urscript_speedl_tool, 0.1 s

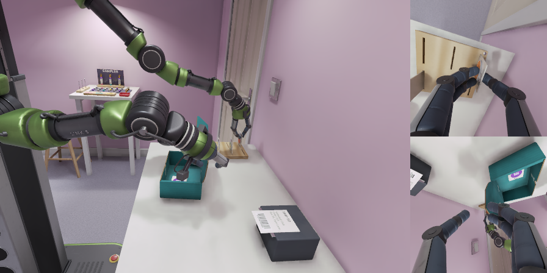R 33 295 524, 31 70 64, -90 0 43, 32, tips 0 -25 146, 12 24 147, -12 24 147. L 205 407 1013, 10 99 3, 94 -11 31, 3, tips 0 12 146, 12 -7 147, -12 -10 147. Base. Camera 1304, 3 39 92, 100 -7 0

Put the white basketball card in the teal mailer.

speedl(in_tool([0.000, 0.000, 0.000, 0.00, 0.00, 0.00]), a=5) # right
rq_move(191) # right
set_thumb([0.000, 0.000, 0.000]) # right
set_index([0.000, 0.000, 0.000]) # right
set_middle([0.000, 0.000, 0.000]) # right
speedl(in_tool([0.000, 0.008, -0.056, 0.00, 0.00, 0.00]), a=5) # left
rq_move(255) # left
set_thumb([0.000, -0.032, -0.011]) # left
set_index([0.000, 0.018, -0.006]) # left
set_middle([0.000, 0.021, -0.006]) # left
set_base([0.000, 0.000, 0.00])
